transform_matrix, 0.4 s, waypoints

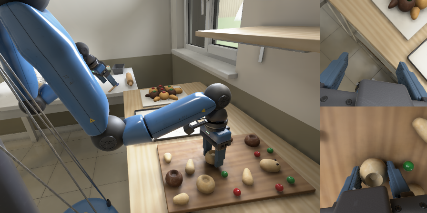R 442 -433 36, 1 -1 -100, -34 -94 0, 50. L 438 251 173, 52 5 -85, 10 -100 0, 94. Base. Camera 12 -675 459, 59 68 -43, 74 -67 -6
right matrix: 0.940 -0.341 0.011 0.442 -0.341 -0.940 -0.008 -0.433 0.013 0.004 -1.000 0.036; gripper: 0.050
left matrix: 0.849 0.097 0.520 0.438 0.083 -0.995 0.050 0.251 0.522 0.001 -0.853 0.173; gripper: 0.094
base: 0.000 0.000 0.000

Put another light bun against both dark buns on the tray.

right matrix: 0.939 -0.341 0.050 0.443 -0.340 -0.940 -0.031 -0.425 0.057 0.012 -0.998 0.074
left matrix: 0.848 0.097 0.520 0.438 0.083 -0.995 0.050 0.252 0.523 0.001 -0.853 0.173
